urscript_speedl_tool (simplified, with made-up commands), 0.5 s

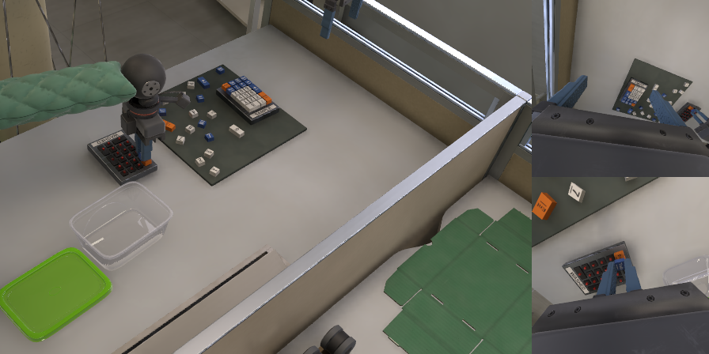R -133 1027 1035, 0 100 0, 55 0 -83, 16. L 279 802 1285, 0 100 0, -61 0 -79, 110. Camera 1088, 10 72 69, 99 -13 0

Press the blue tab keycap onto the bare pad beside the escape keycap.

right: speedl(in_tool([-0.020, 0.003, 0.006, 0.00, 0.00, -0.19]), a=5)
right: rq_move(229)
left: speedl(in_tool([0.001, 0.000, 0.000, 0.00, 0.00, 0.00]), a=5)
left: rq_move(0)
